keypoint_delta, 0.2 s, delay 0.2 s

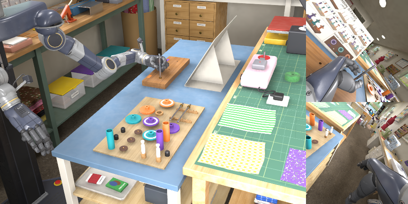R -402 635 919, 0 100 0, 85 0 -53, 96, tips 15 -12 123, 21 106 124, 4 106 125, -13 107 122, -28 104 102. L -1 714 1673, 8 2 -100, -100 1 -8, 20, tips 15 -30 124, 24 -64 125, 7 -64 126, -10 -40 63, -21 -39 58. Base. Camera 808, -2 48 88, 100 5 0

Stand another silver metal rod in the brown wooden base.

R500500500500500500500500500 L486469531494520501494520499t500500500i500500500m500499500r500500502l500500501 B500500500
